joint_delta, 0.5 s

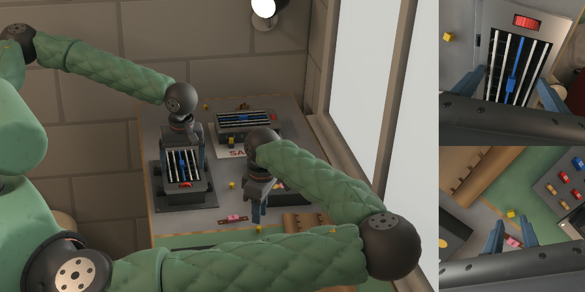R joints 112 51 -111 122 -81 80 -38, 644 -201 57, 0 0 -100, -96 -28 0, 28. L joints 107 39 -103 117 100 -82 -54, 661 83 73, 0 0 -100, -77 64 0, 92. Torso joints 460. Base. Camera -450 -1016 1127, 64 55 -54, 66 -75 1

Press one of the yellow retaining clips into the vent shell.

R500499500498501501498500 L497501502499501499498501 T499 B500500500
